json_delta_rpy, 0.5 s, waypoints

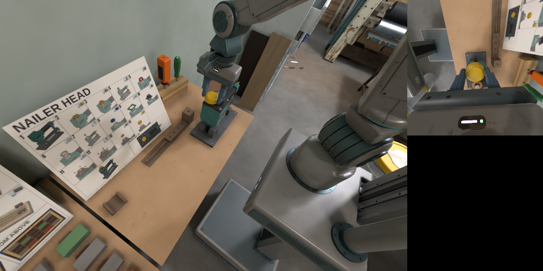R 437 37 266, 0 1 -100, 100 7 0, 43. Base. Camera 253 453 650, 24 -56 -79, -81 -57 16

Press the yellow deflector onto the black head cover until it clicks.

{"arm": {"position": {"x": 5.5, "y": -65.3, "z": -3.3}, "rotation": {"roll": -0.2, "pitch": 0.1, "yaw": 0.0}, "grip": 0.34}, "base": {"forward": 0.0, "left": 0.1, "turn_left": 0.0}}
